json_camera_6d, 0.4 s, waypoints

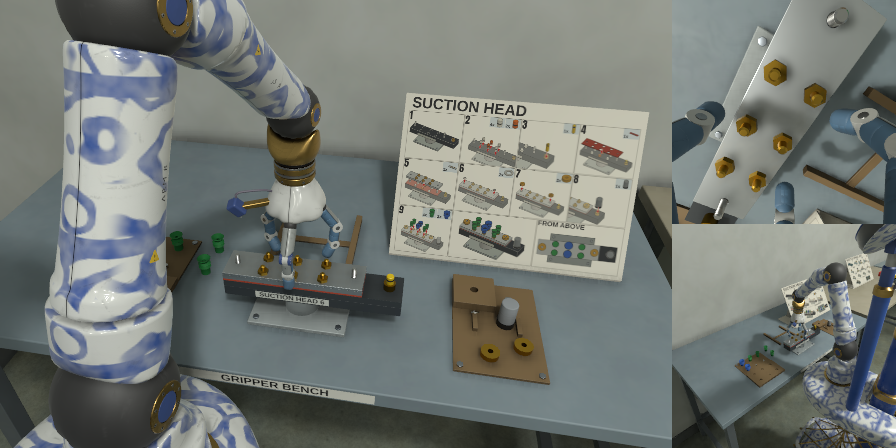R -62 52 853, -1 81 58, 17 -57 80, 90, tips 0 -60 147, 42 25 146, -42 25 146. Base. Camera 1494, 1 -81 -59
{"arm": {"position": [-0.062, 0.052, 0.853], "rotation": [-0.985, -0.112, 0.132, 0.172, -0.570, 0.804], "gripper": 0.090, "thumb": [0.000, -0.060, 0.147], "index": [0.042, 0.025, 0.146], "middle": [-0.042, 0.025, 0.146]}, "base": [0.000, 0.000, 0.000]}

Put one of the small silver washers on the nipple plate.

{"arm": {"position": [-0.061, 0.036, 0.841], "rotation": [-0.985, -0.111, 0.132, 0.172, -0.569, 0.804], "gripper": 0.087, "thumb": [0.000, -0.053, 0.146], "index": [0.044, 0.026, 0.146], "middle": [-0.044, 0.025, 0.147]}, "base": [0.000, 0.000, 0.000]}
